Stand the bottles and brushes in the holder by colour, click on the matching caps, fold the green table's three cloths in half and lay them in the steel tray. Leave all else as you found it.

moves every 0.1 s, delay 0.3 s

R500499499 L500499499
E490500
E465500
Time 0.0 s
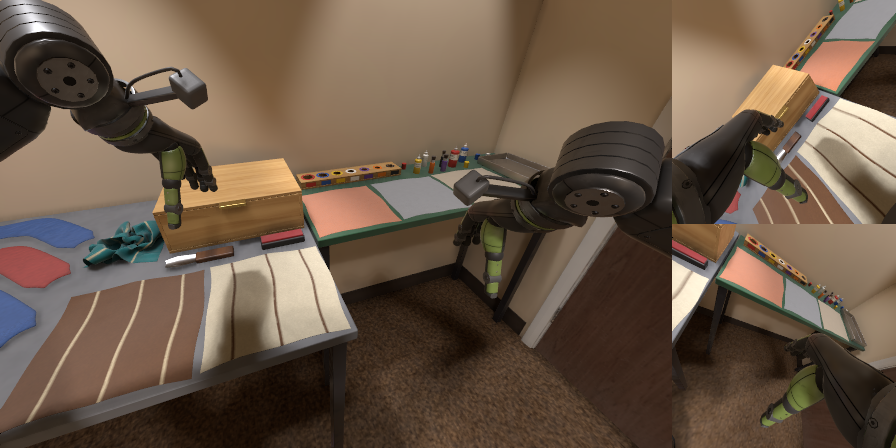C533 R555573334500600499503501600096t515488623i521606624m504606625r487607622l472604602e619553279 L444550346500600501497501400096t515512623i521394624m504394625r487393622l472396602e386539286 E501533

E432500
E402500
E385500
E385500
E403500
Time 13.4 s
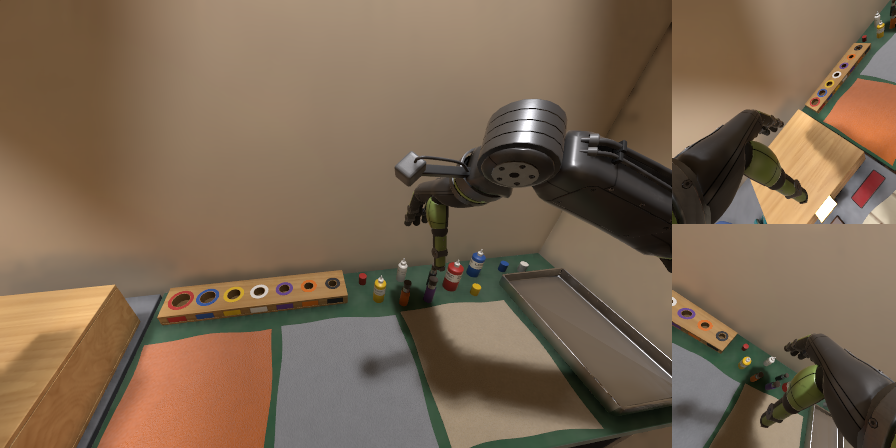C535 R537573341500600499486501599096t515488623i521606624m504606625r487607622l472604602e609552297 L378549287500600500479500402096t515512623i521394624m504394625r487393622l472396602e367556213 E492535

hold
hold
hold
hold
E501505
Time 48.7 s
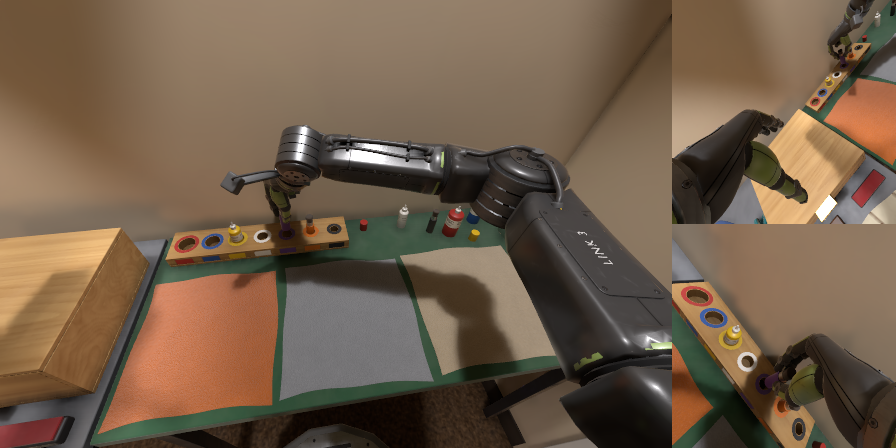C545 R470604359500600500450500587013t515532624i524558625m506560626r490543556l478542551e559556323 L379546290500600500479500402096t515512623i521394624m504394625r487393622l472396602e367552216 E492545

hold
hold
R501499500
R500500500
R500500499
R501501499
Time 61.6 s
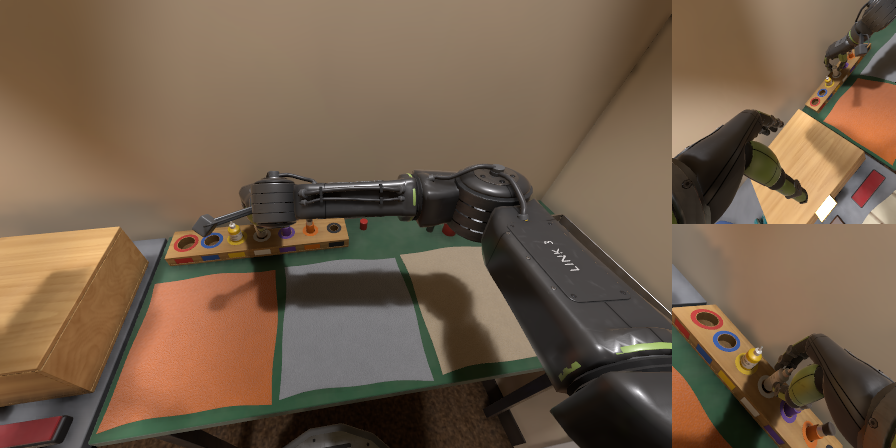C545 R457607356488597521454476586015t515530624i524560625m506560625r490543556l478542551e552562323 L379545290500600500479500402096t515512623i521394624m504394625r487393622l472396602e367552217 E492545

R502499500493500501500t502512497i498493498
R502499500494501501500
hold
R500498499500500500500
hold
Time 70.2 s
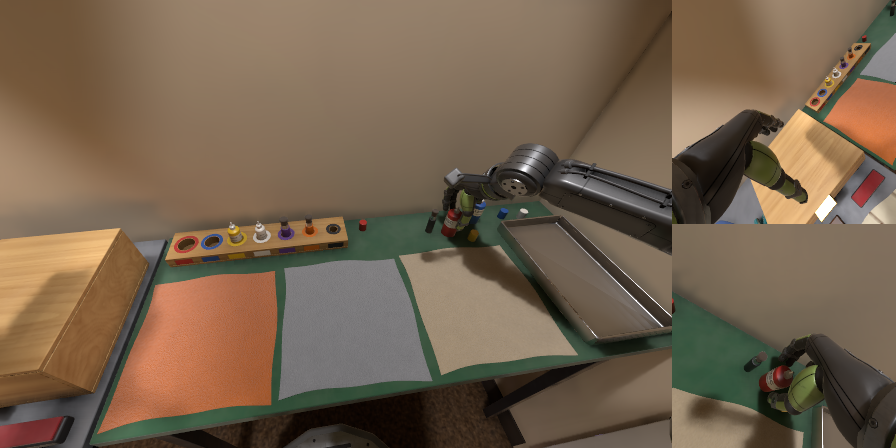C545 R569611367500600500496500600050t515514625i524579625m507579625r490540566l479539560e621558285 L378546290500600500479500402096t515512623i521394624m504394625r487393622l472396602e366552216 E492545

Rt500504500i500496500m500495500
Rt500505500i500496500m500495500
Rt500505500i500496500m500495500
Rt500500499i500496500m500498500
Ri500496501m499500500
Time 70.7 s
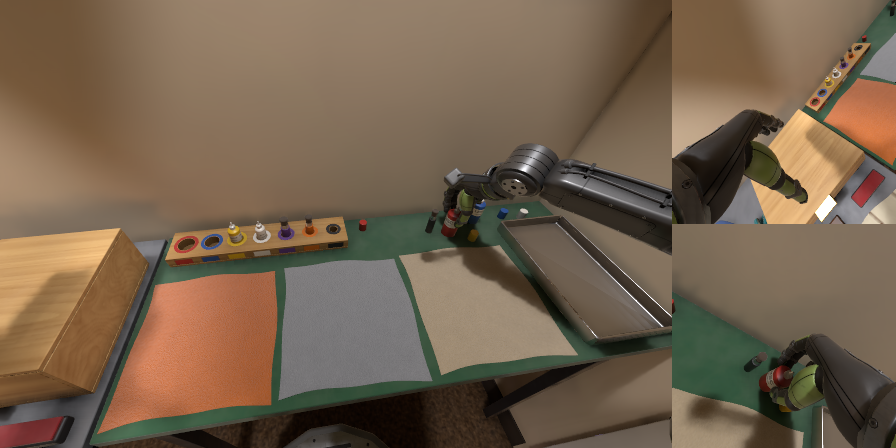C545 R569611367500600500496500600033t515523625i524572625m507572625r490540566l479539560e621558285 L378546290500600500479500402096t515512623i521394624m504394625r487393622l472396602e366552216 E492545

Ri500496500
Rt500501500i499500500m500499500
Rt501508499i499498499m500496499r500500499l500500499
Rt501511498i499497499m500494498r500500497l500500497
Rt501509498m500496498
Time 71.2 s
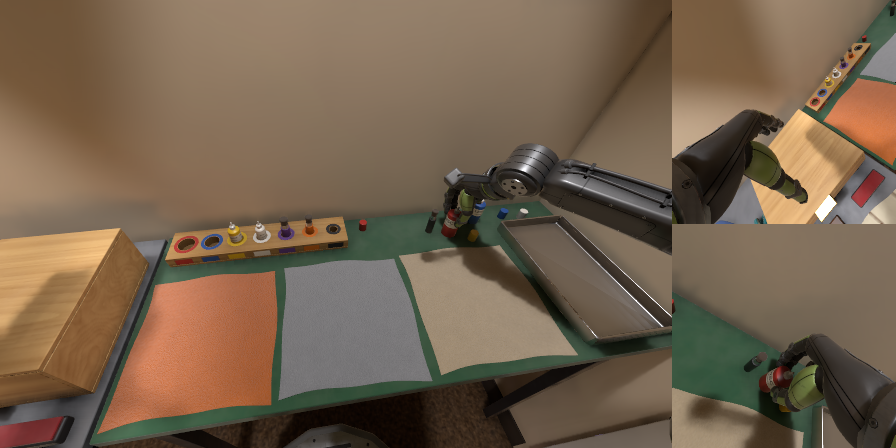C545 R569611367500600500496500600030t515523624i524567626m506570626r490540566l479539560e621558285 L378546290500600500479500402096t515512623i521394624m504394625r487393622l472396602e366552216 E492545

Rt501510498i500495499m500495498r500500497
Rt501511497m500494498r500500497l501501498
Ri500494498l501501498
Rt500512497m500493498r500500497l501501498
Rr500500497l500500498
R500494500t500513497l500500498
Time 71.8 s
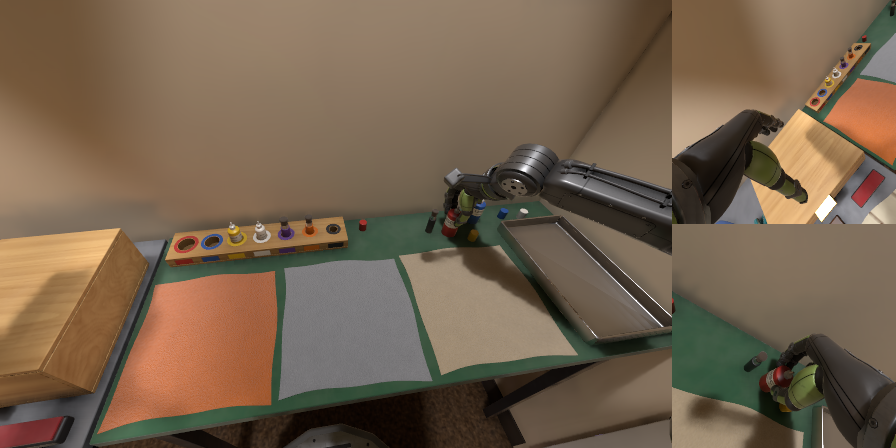C545 R569611367500600500496500600027t515525624i524567625m506568625r490540562l479540556e621558285 L378546290500600500479500402096t515512623i521394624m504394625r487393622l472396602e366552216 E492545

R500485499t501513497i499494499r500501497l500500498
R500475499m500493498l500500498
R501466499t501514497l500501498
R500464494m500492498r499501499
R499466485500499500500i499493498r499502499l500501499
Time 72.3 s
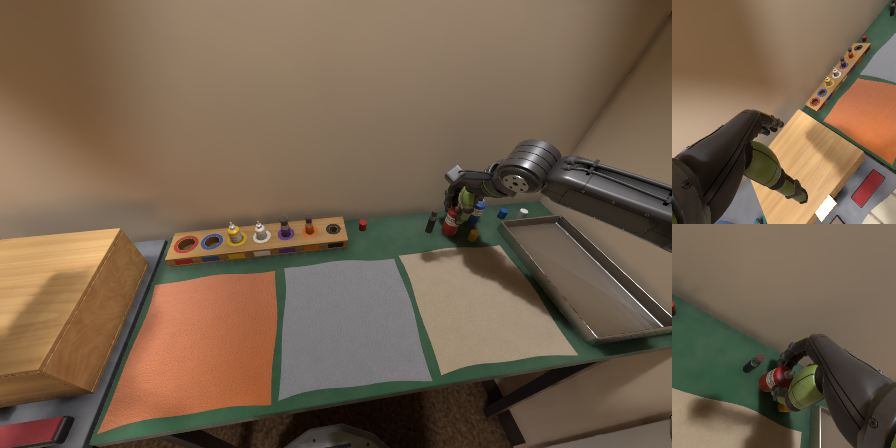C545 R569608367500600500496500600027t515525624i524566625m506568625r490540558l479540553e621558285 L378546290500600500479500402096t515512623i521394624m504394625r487393622l472396602e366552216 E492545

R490476481500498500500t502515497m500492497
R476489484500497500500t502516496m500491497
R465496489500496500500i498493498e491496514
R463499490499497500500e488495518
R463499490499497500500e487496519
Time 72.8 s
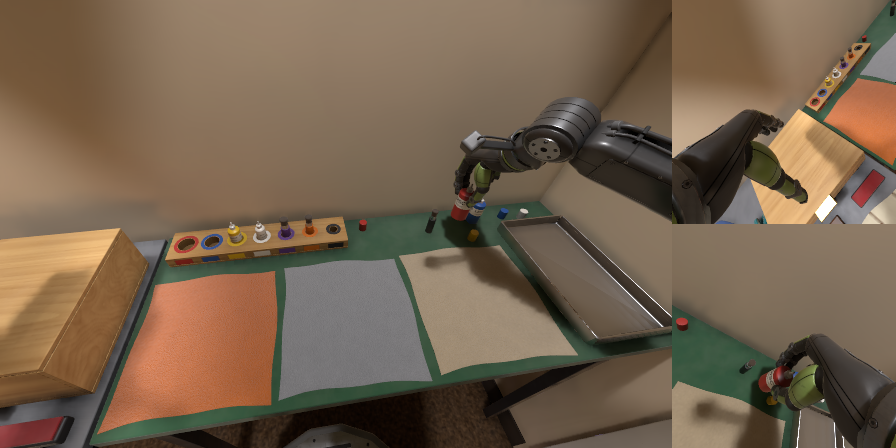C545 R567592362500600500495500600026t515526624i524566625m506568625r490543556l478542551e622554283 L378546290500600500479500402096t515512623i521394624m504394625r487393622l472396602e366552216 E492545

R463499490500497500500
R463498490500496500500
R463499489500496500500
R464499490500497500500
R463499490500497500500
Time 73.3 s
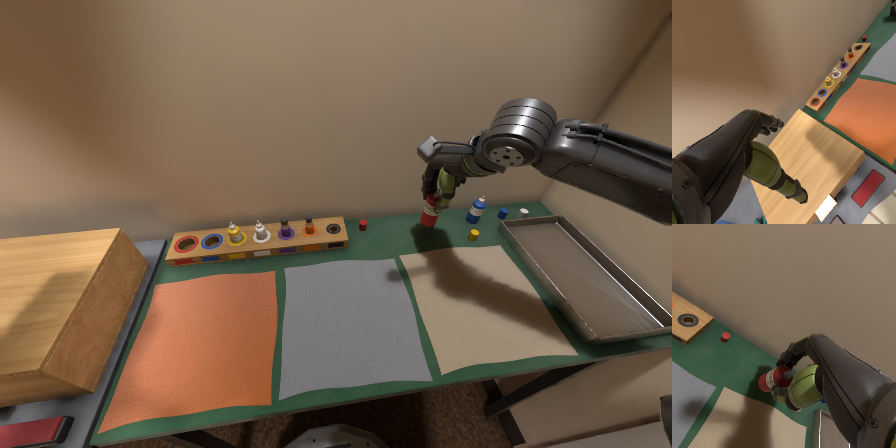C545 R547591356500600500489500599026t515526624i523566625m507568625r490543556l478542551e616552292 L378546290500600500479500402096t515512623i521394624m504394625r487393622l472396602e367552216 E492545

R463500491500497500500
R464501493500497500500e474495521
R463501494500497500500
R463501495500497501500
R463502494500497501500
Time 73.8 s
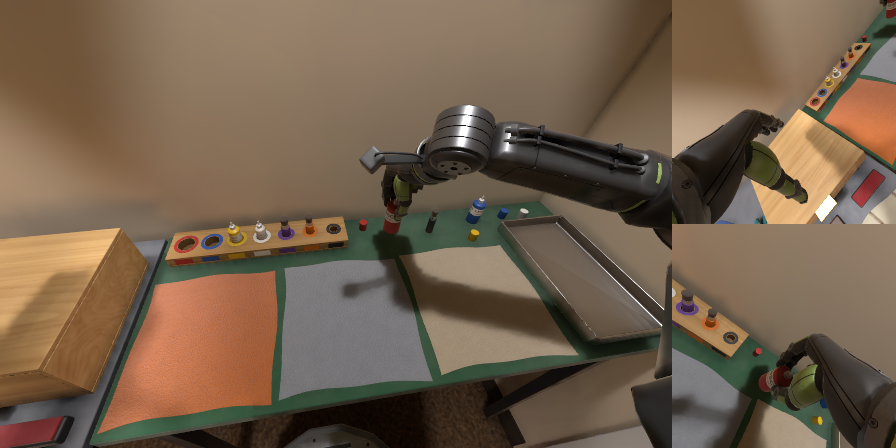C545 R526591351501600500482500598026t515526624i523566625m507568625r490543556l478542551e605552305 L378546290500600500479500402096t515512623i521394624m504394625r487393622l472396602e367552216 E492545

R463501494500497500500
R463501495500496500500
R463502495500497500500e465497514
R463502494501497500500e466496512 Le500501501
R463500494501497501500e464498510
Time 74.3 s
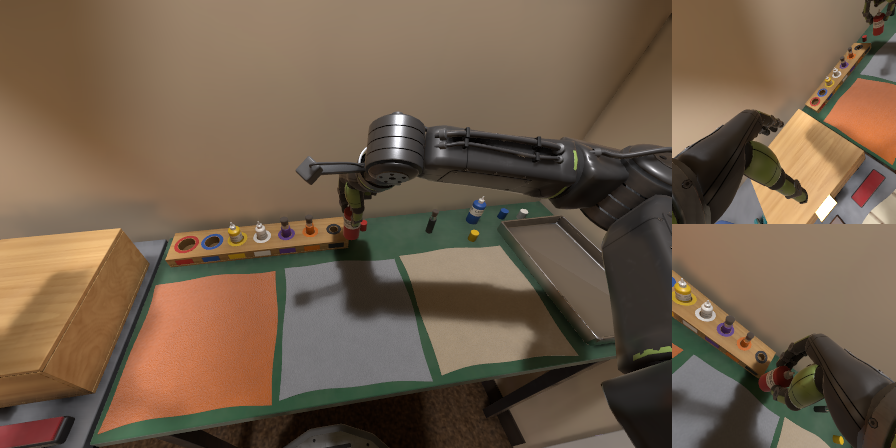C545 R505592347500600500477500597026t515526624i523566625m507568625r490543556l478542551e588551315 L378546290500600500479500402096t515512623i521394624m504394625r487393622l472396602e367552216 E492545

R463501494500497501500e466499508
R463500495500497501500
R465502494500497500500
R469500495501497500500
R476500496
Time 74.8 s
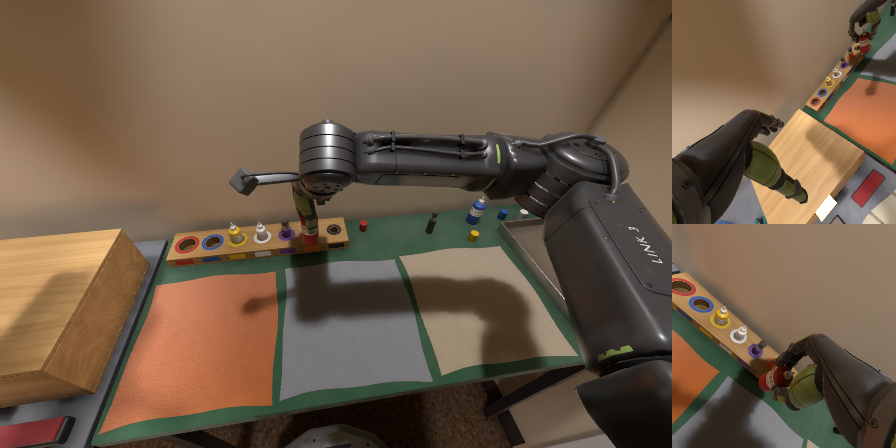C545 R484593345500600500471500596026t515526624i523566625m507568625r490543556l478542551e569550322 L378546290500600500479500402096t515512623i521394624m504394625r487393622l472396602e367552216 E492545

R483500496500498501500
R490500497
hold
hold
hold
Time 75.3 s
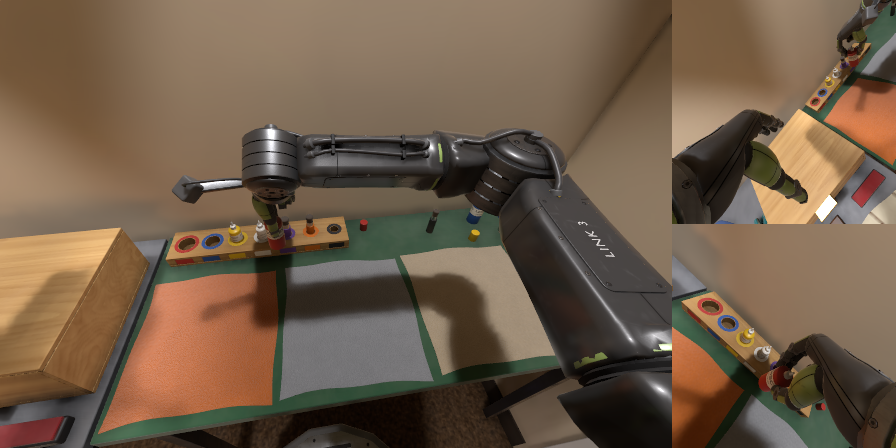C545 R468594342500600500466500594026t515526624i523566625m507568625r490543556l478542551e554550323 L379546290500600500479500402096t515512623i521394624m504394625r487393622l472396602e367552216 E492545

hold
hold
R502498499
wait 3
B500500505
B500500519
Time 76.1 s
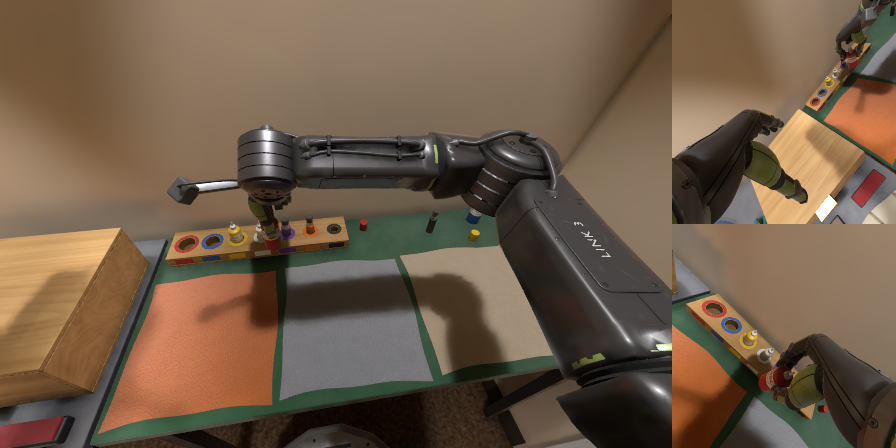C545 R467594342500600500466500594026t515526624i523566625m507568625r490543556l478542551e554550323 L379546290500600500479500402096t515512623i521394624m504394625r487393622l472396602e367552216 E492545

B500500536
B500500549
B500500553
B500500549
B500500536
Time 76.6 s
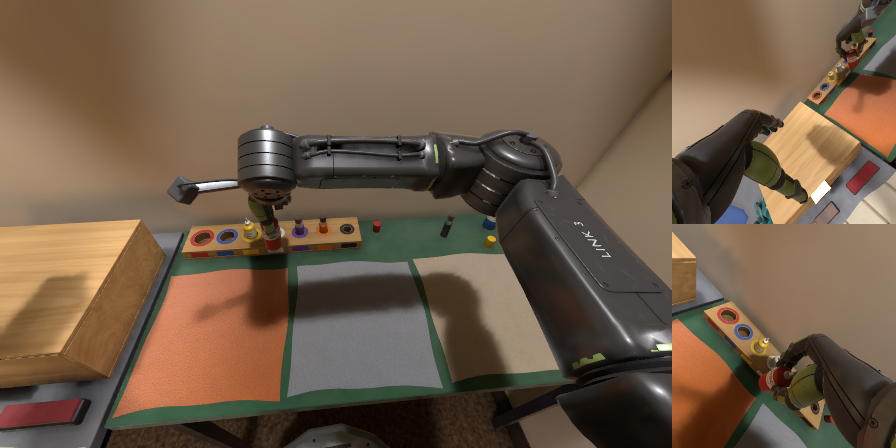C545 R467594342500600500466500594026t515526624i523566625m507568625r490543556l478542551e555550322 L379546289500600500479500402096t515512623i521394624m504394625r487393622l472396602e367552219 E492545

B500500517
hold
R502499500500500500500
hold
hold
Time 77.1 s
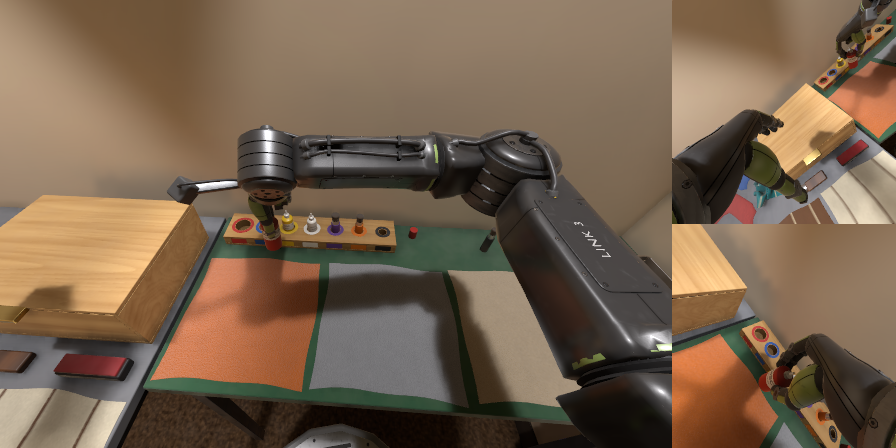C545 R467594342500600500466500594026t515526624i523566625m507568625r490543556l478542551e554550323 L379546290500600500479500402096t515512623i521394624m504394625r487393622l472396602e367552216 E492545

hold
R494499504
R485500509
R476501513
R471500517
R470501519
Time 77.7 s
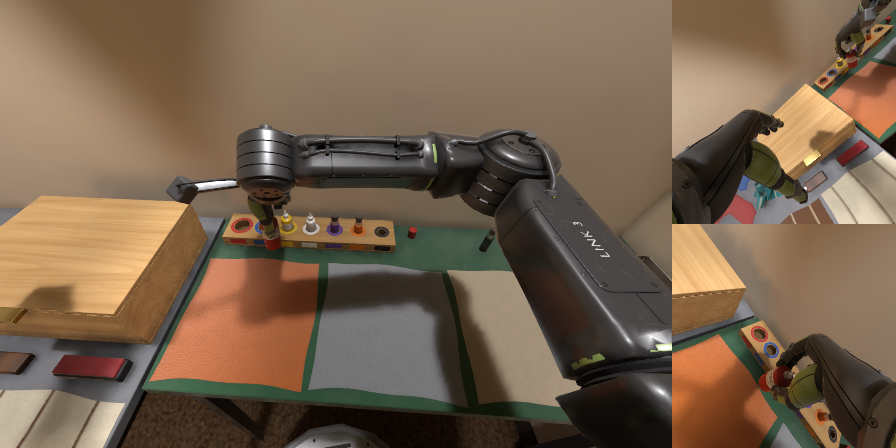C545 R466594343500600500466500594026t515526624i523566625m507568625r490543556l478542551e552550323 L379546290500600500479500402096t515512623i521394624m504394625r487393622l472396602e367552216 E492545

R472502521
R477504525502499500500
R481506528
R485507526502499500500
R489507521
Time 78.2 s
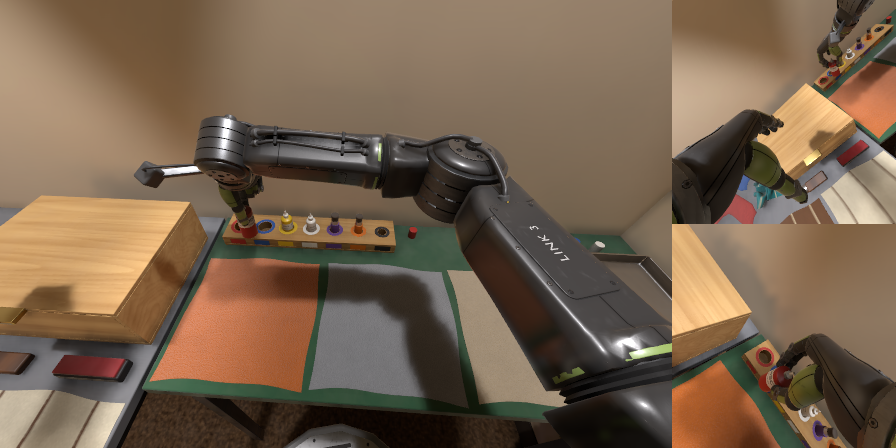C545 R451596353501600499466501594026t515526624i523566625m507568625r490543556l478542551e537551321 L379546290500600500479500402096t515512623i521394624m504394625r487393622l472396602e367552216 E492545

R494508512502500501500e487503496
R499509503e496504500
R501506499e499503500
R502502499
Rt500516496i500493498m499491497
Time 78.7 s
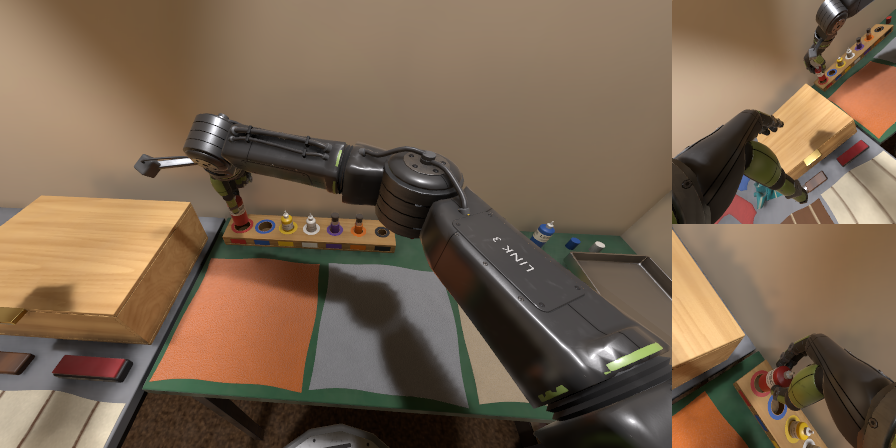C545 R443601365501600501464499593026t515526624i523566625m507568625r490543556l478542551e526554318 L379546290500600500479500402096t515512623i521394624m504394625r487393622l472396602e367552216 E492545

hold
R501499499
R501500499
R501502498
R501502498
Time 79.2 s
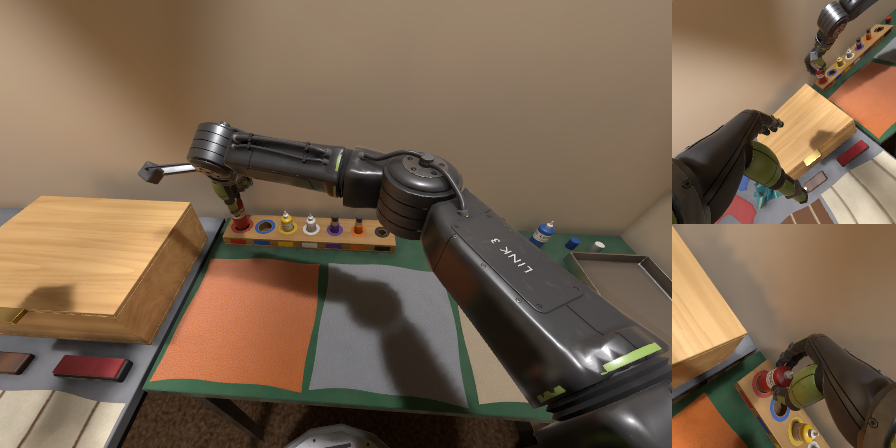C545 R442603365501600502465498593026t514526624i524566625m506568625r490543556l478542551e526555318 L379546290500600500479500402096t515512623i521394624m504394625r487393622l472396602e367552216 E492545

R501502499
R501502499
R501502499
R501504499t502516496
R501506499
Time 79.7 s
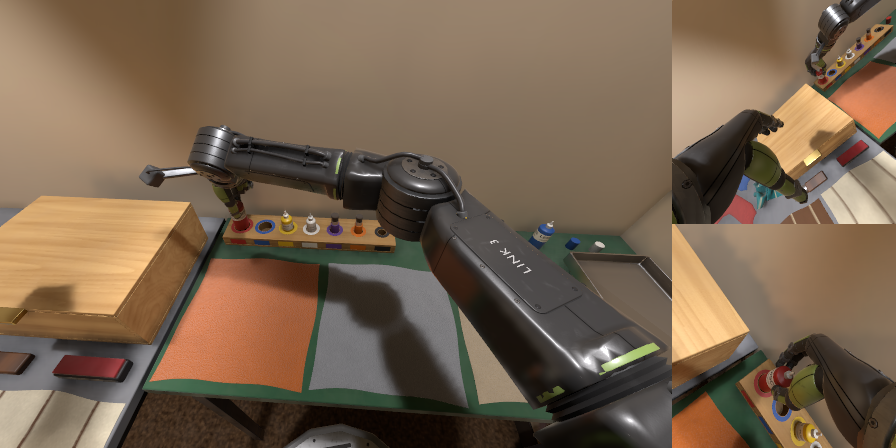C545 R442604365501600502465498593026t514526624i524566625m506568625r490543556l478542551e526556318 L379546290500600500479500402096t515512623i521394624m504394625r487393622l472396602e367552216 E492545

R501507499
R501506499
R501505499
R501503499
hold
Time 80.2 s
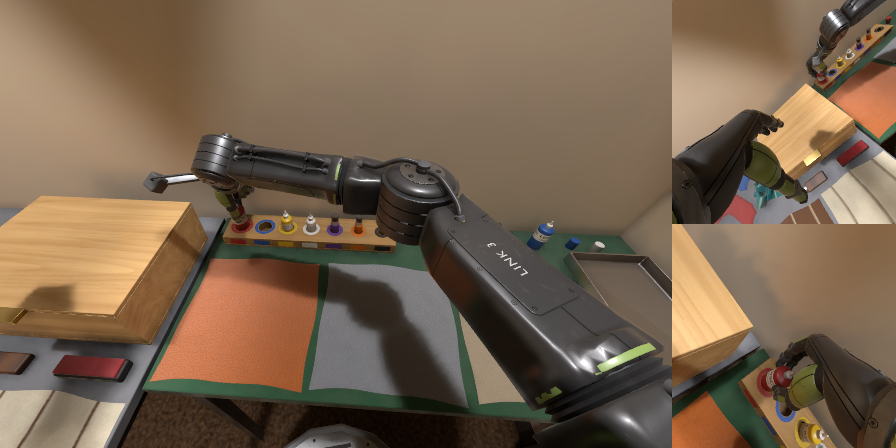C545 R442608365501600502464498593026t515526624i524566625m506568625r490543556l478542551e526558318 L379546290500600500479500402096t515512623i521394624m504394625r487393622l472396602e367552216 E492545

hold
Rt501512497i499495499m500494498
R502499500t500504499i500498499m500498499
Rt500499500i500501500m500501500
Rt500497500i500503500m500503500
R501499499t500495500i500505500m500505500
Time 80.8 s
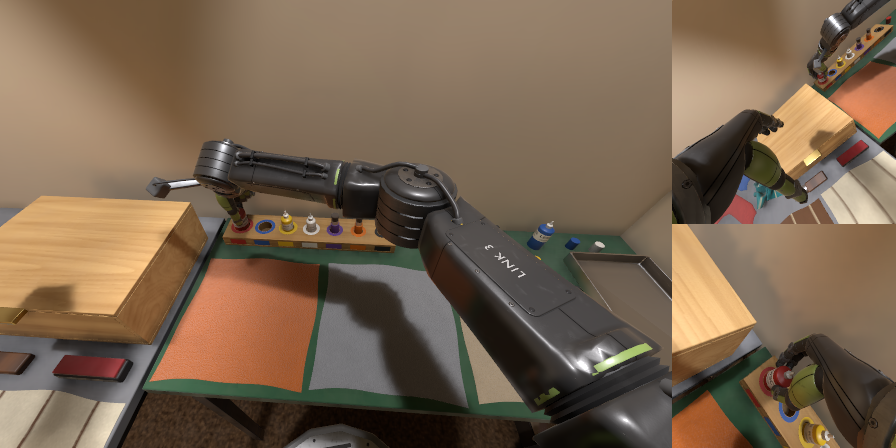C545 R442609365501600502464498593026t515525624i524566625m506568625r490543556l478542551e526559318 L379546290500600500479500402096t515512623i521394624m504394625r487393622l472396602e367552216 E492545

Rt500490500i500512500m500510500r500498504l500498504
Rt500492500i499509500m500508500r500499504l500499503
Rt500495500m500504500r500498507l501498506
Rl501499504
Rt501500500r500500504l500500503
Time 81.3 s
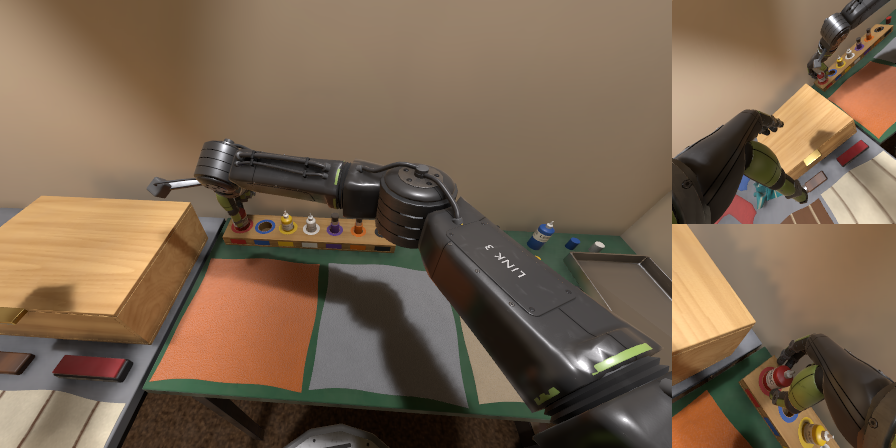C545 R442610365501600502465498593043t514518624i525575625m506576625r490541558l478540553e526559318 L379546290500600500479500402096t515512623i521394624m504394625r487393622l472396602e367552216 E492545

Rr500500502l500500502
Rr500500502
hold
Rr500500502l501500501
Rr500500501
R501497499t500505500i500495500m500495500
R501489499
R501480499t500505500m500495500
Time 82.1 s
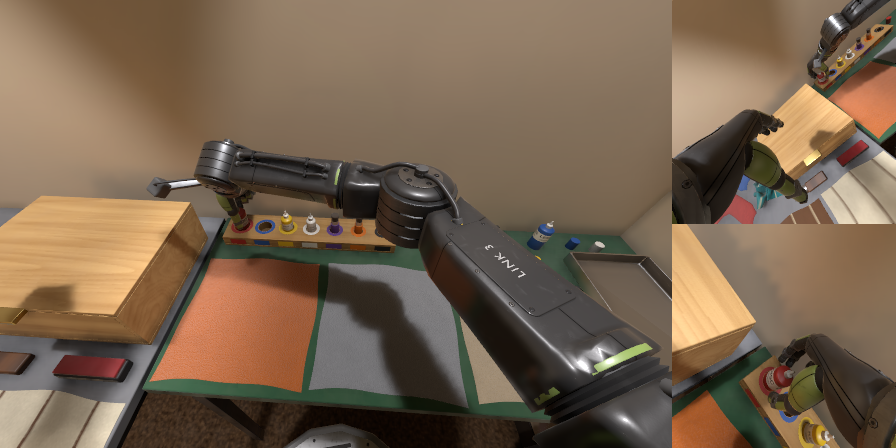C545 R442610365501600502465498593048t515515624i524578625m506578625r490540565l478539559e526559318 L379546290500600500479500402096t515512623i521394624m504394625r487393622l472396602e367552216 E492545

R502471499t500501500i500500501m500499500
R504465498t500504499i500498500m500497499r500500499
R515470497500501500500t500502500i500498500m500499500r500499500e512482504
R528481496500502500500t500505499i500496499m500496499r500500499e526487508
R537490497500503500500t500500501i500499500m501500500r500500501e534493509
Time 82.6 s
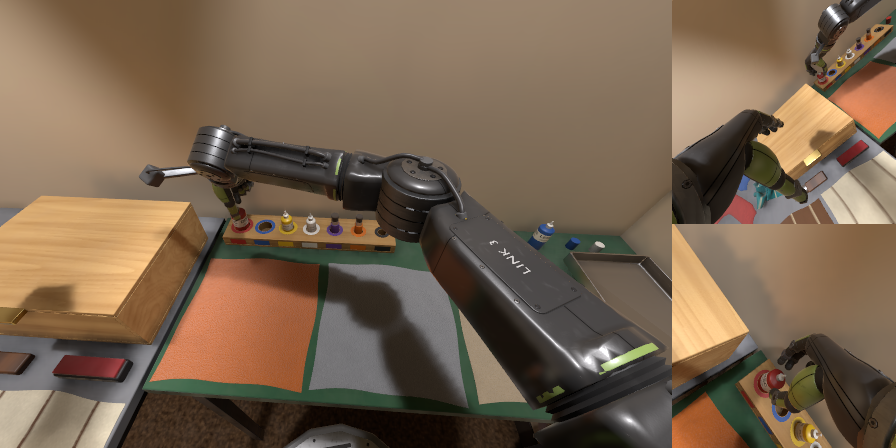C545 R442602365501600502465498593038t515520624i524574625m506573625r490540566l479539559e526555318 L379546290500600500479500402096t515512623i521394624m504394625r487393622l472396602e367552216 E492545

R539496496499503500500t500504500i500497500m500497500r500500499
R539499496499503500500t499499501i500501501m500501501r500500501
R539500496499504500500i500501500
R539500496499504500500m500502500
R539499496499503500500t500499500
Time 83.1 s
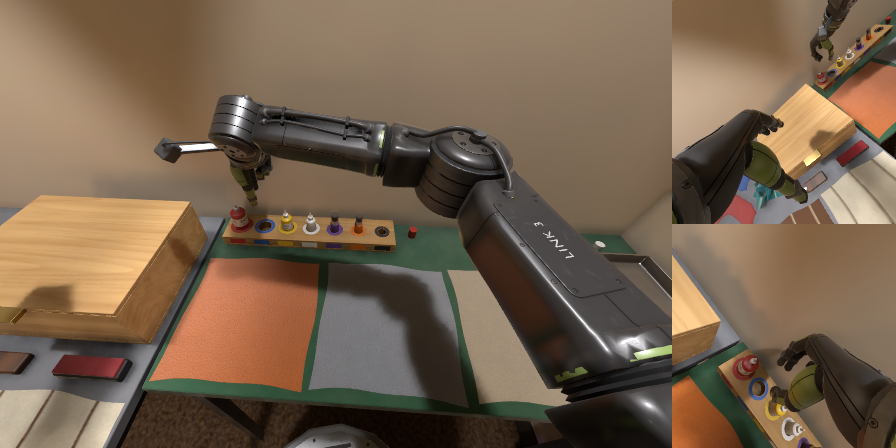C545 R457592364501600502468498595032t515523624i524571625m506570625r490540566l479539559e541549322 L379546290500600500479500402096t515512623i521394624m504394625r487393622l472396602e367552216 E492545

R539499496500503500500e533499499
R539499496500503500500e534498497
R539499496499503500500e534498495
R539500496499503500500
R539499496500503499500
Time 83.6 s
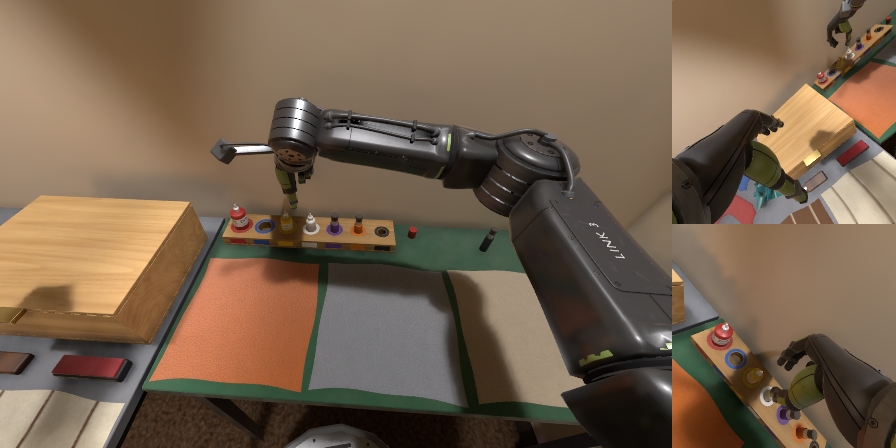C545 R478593362500600502475498597034t515522625i524571625m506572625r490540566l479539559e561550323 L379546290500600500479500402096t515512623i521394624m504394625r487393622l472396602e367552216 E492545

R539499496500504499500
R539499496499504500500
R539499496499503500500
R539500496499503500500
R538500496500503500500e530498484
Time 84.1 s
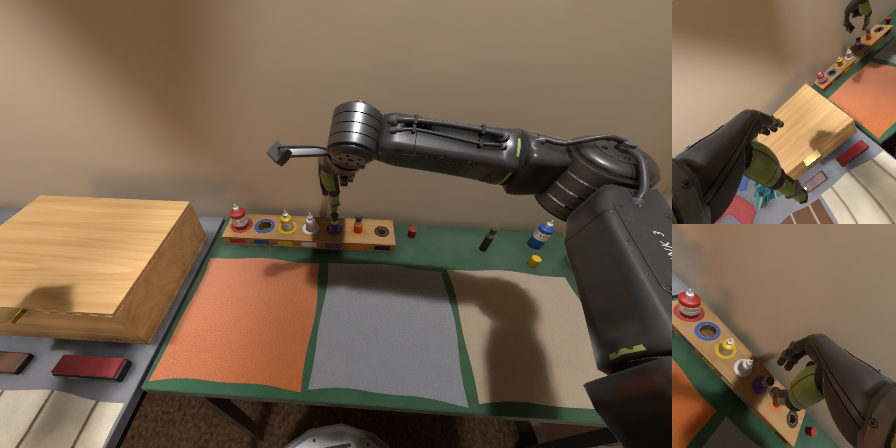C545 R499592360501600502481498598034t515522625i524572625m506572625r490540566l479539559e580550319 L378546290500600500479500402096t515512623i521394624m504394625r487393622l472396602e367552216 E492545

R538499496500503500500
R538498496500503500500
R539499496499504500500
R539500496499504500500
R539500496500503500500
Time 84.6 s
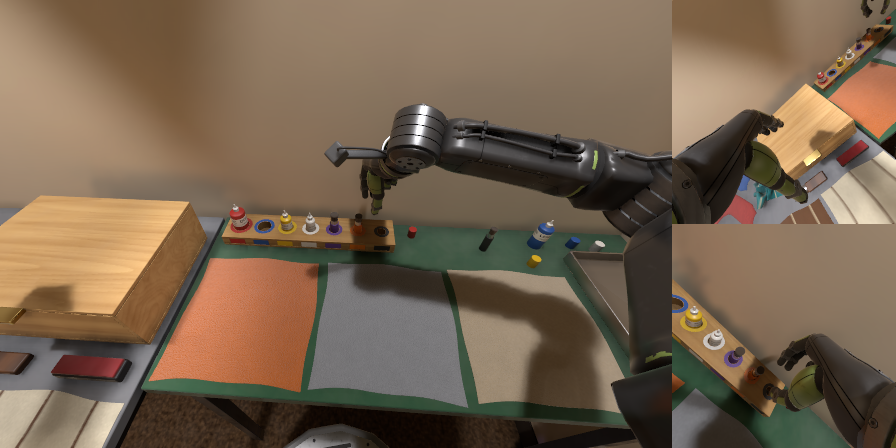C545 R520592358501600501487499599034t515522625i524572625m506572625r490540566l479539559e597551310 L378546290500600500479500402096t515512623i521394624m504394625r487393622l472396602e367552216 E492545

R539499497500503500500
R539499497500503500500
R539500496500503500500
R538500496499503501500
R538499497499504500500e519499473
